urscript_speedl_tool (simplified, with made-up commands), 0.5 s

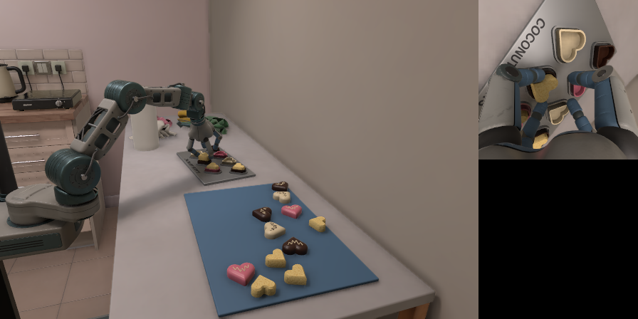R -134 449 1297, 16 90 41, 89 -30 33, 59, tips 0 -43 157, 36 0 156, 0 36 156, -41 0 157. Base. Camera 517, 0 35 94, 100 -1 0

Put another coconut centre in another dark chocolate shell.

speedl(in_tool([-0.004, -0.004, 0.011, 0.00, 0.00, 0.00]), a=5)
rq_move(167)
set_thumb([0.000, 0.000, 0.000])
set_index([0.000, 0.000, 0.000])
set_middle([0.000, 0.000, 0.000])
set_ring([0.000, 0.000, 0.000])
set_base([0.000, 0.000, 0.000])
